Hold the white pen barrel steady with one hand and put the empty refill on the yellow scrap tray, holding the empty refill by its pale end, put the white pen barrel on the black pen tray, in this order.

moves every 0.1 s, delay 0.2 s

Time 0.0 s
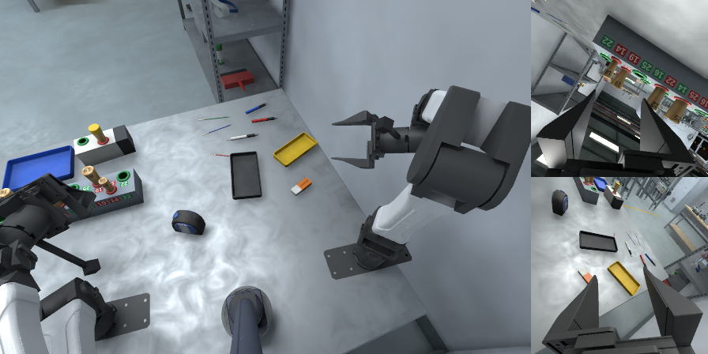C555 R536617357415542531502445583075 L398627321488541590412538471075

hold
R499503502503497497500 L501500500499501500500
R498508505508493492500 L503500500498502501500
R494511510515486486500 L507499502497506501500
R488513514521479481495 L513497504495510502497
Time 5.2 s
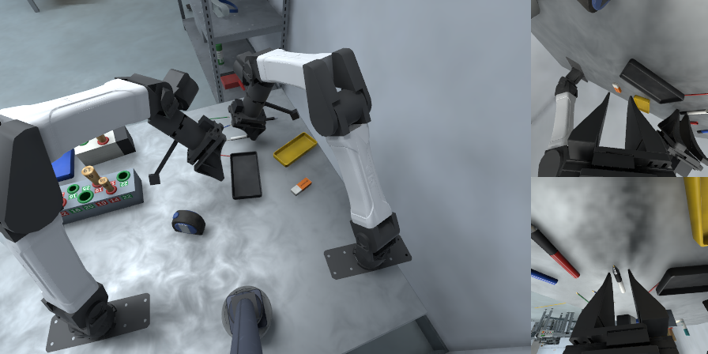C555 R491658398464593490523499403028 L476634344572569490476538589031

hold
R499503502501499500497
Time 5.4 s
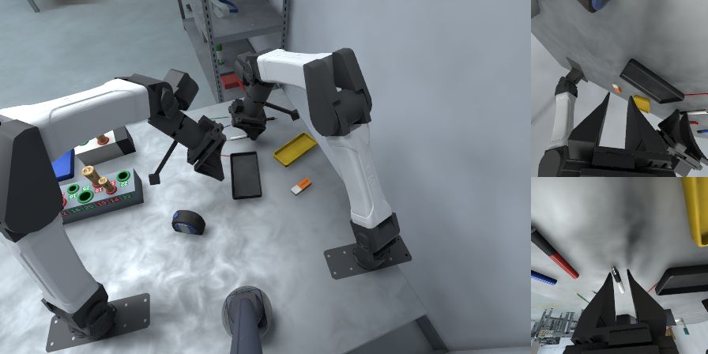C555 R491658398463592489523498403022 L476634344572569490476538589031

hold
R499503503501499500497
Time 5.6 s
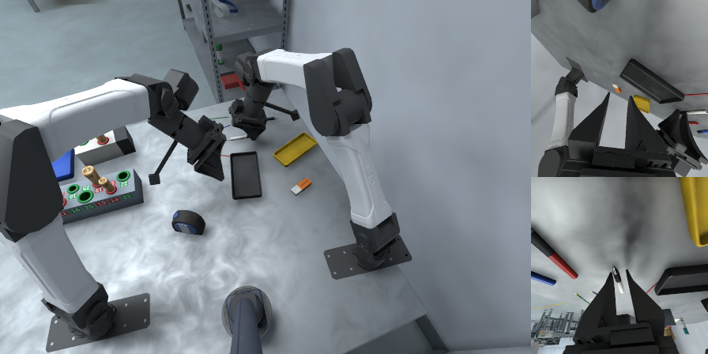C555 R491658398464593489523497403019 L476634344572569490476538589031

hold
R499503505502499501497
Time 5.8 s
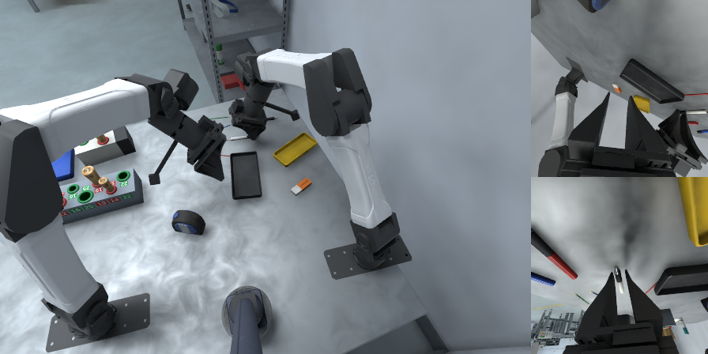C555 R491658397464592488523497403016 L476634344572569490476538589031

hold
R498503505502499501497
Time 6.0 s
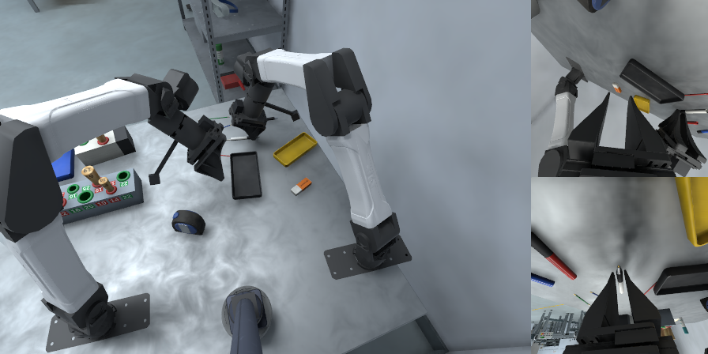C555 R492658397464592488523496403013 L476634344572569490476538589031

hold
R497503506503499501497
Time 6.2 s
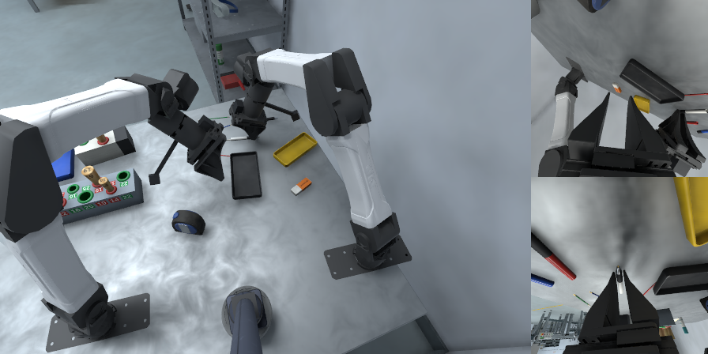C555 R492658397464592488523496403011 L476634344572569490476538589031

hold
hold
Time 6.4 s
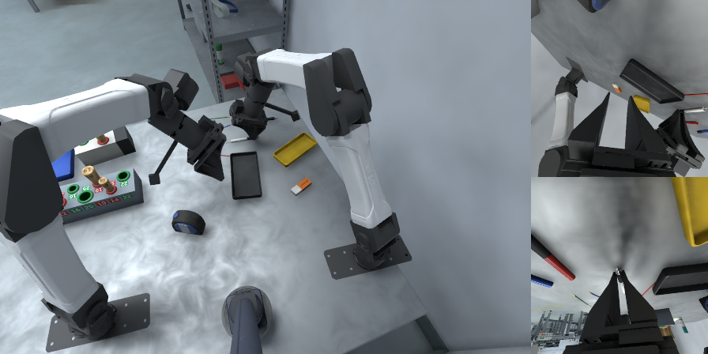C555 R492658397464592487523496403009 L476634344572569490476538589031

hold
R500499503502499500500
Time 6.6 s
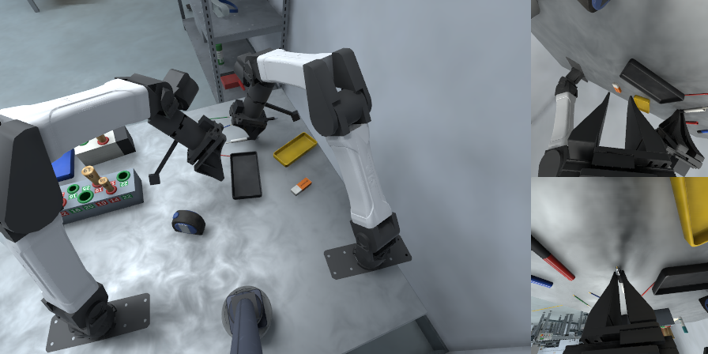C555 R492658397464592487523496403009 L476634344572569490476538589031

R502494501
R499484505505499502500
R496474509509500504500
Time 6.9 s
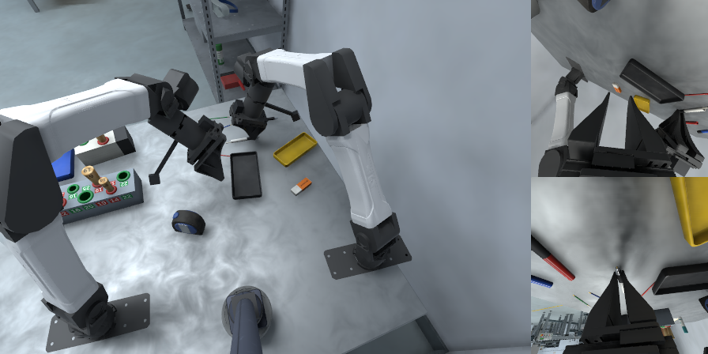C555 R492658397464592488523496403009 L476634344572569490476538589031

R497466504513500507500
R503466494516501508500 L502500499499500500500
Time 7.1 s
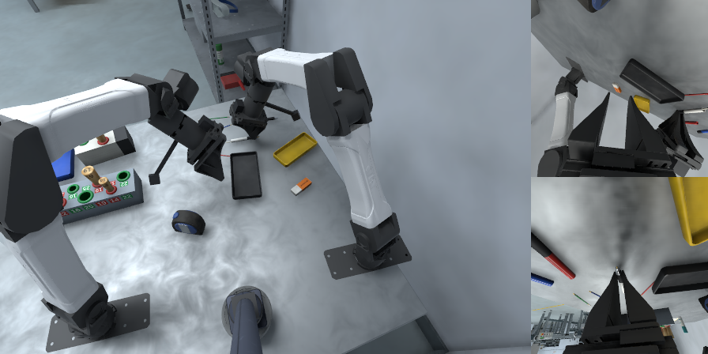C555 R489654395462592491523500403009 L473634342572569489476538589031

R514475477517501508500 L503502500498499500500
R522486464516502508500 L506505501497498501500
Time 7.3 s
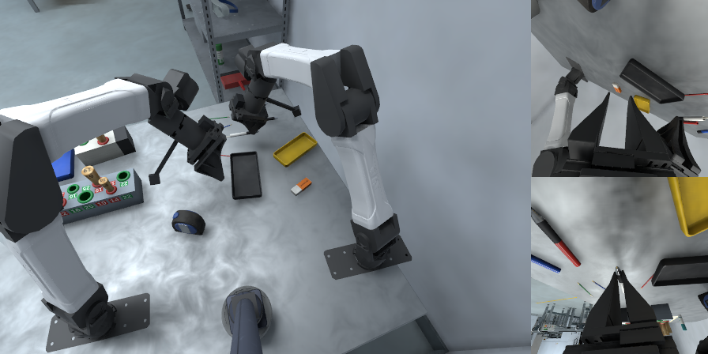C555 R490649393459591496523507403009 L473634342572569489476538589031

R527494458516503508500 L510511501494496502500
R528498456516504508500 L515517502492496503500
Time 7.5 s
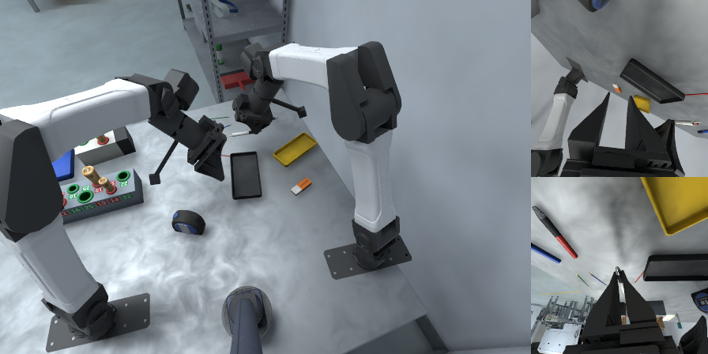C555 R493647387457590500523511403009 L473634342571569489476539589031

R529500456516504508500 L521522502490496504500
R530502455516504508500 L524525503490496505500
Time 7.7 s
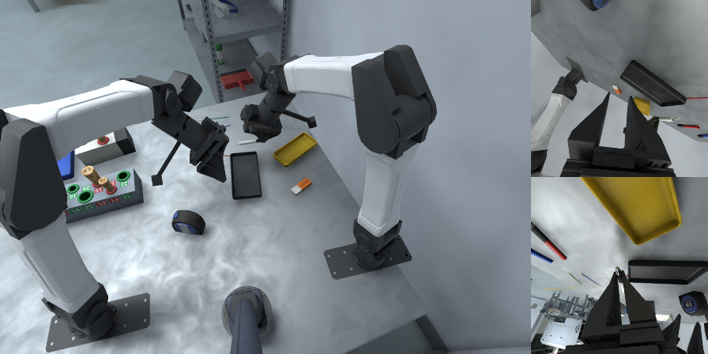C555 R499648378455589505522516404009 L475636341571569487475542587031

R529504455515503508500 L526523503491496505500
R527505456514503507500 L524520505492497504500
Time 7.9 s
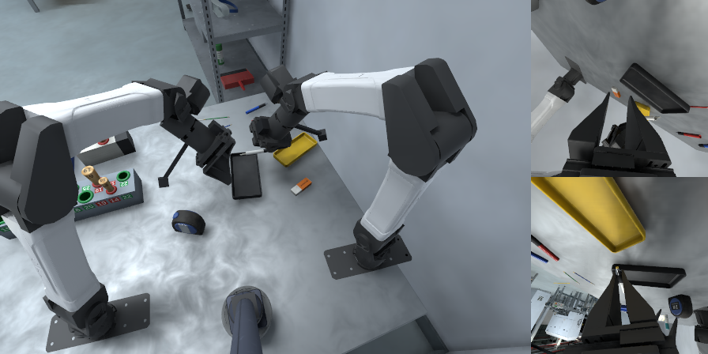C555 R504648369453587511520523405009 L478640341570570484474546585031

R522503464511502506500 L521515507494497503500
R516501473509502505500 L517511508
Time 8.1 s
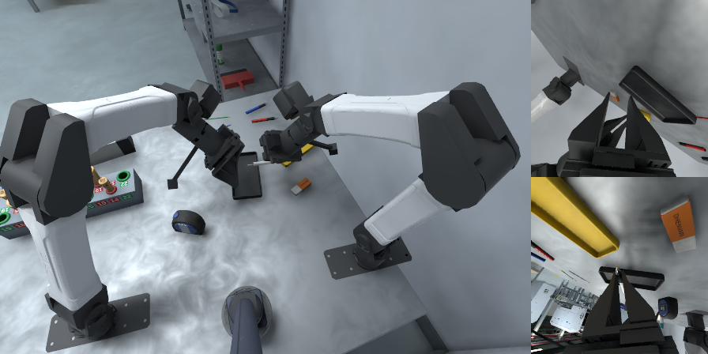C555 R513650363450585516520529406009 L485643344568571481472549582031

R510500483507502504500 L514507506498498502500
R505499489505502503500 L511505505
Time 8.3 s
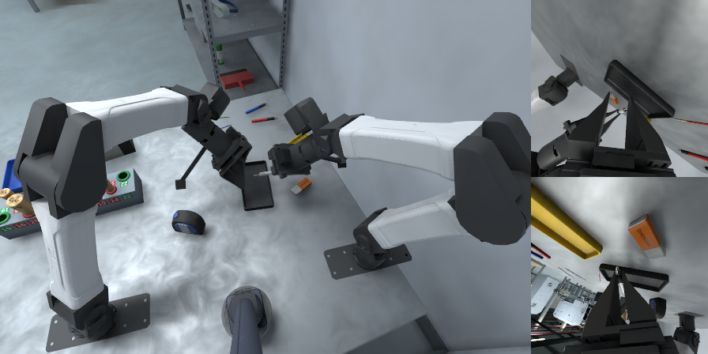C555 R513650355448583520518534408009 L485645343568571480471551581031

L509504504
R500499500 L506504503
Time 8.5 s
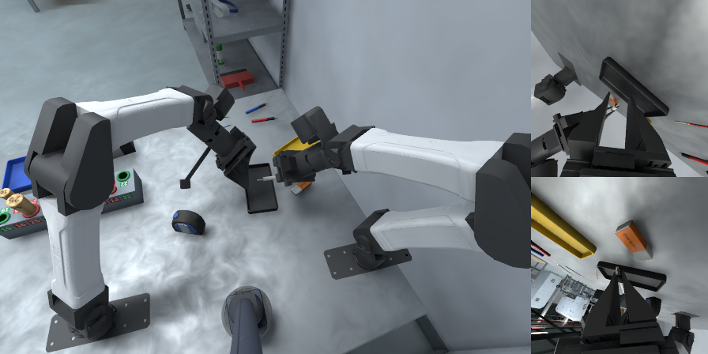C555 R514650352447582522518537409009 L487646343568571479471552581031

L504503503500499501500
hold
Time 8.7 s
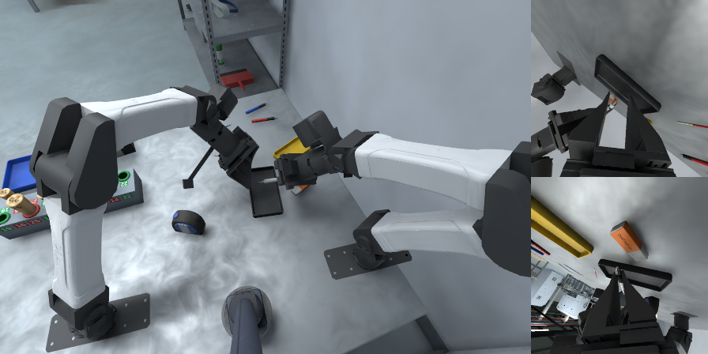C555 R514650351446581523517537409009 L488646343567571479470552580031

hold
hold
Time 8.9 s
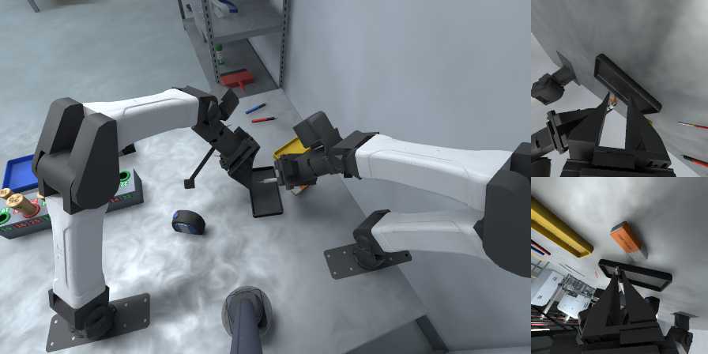C555 R514650351446581523517538409009 L489646344567571479470552580031

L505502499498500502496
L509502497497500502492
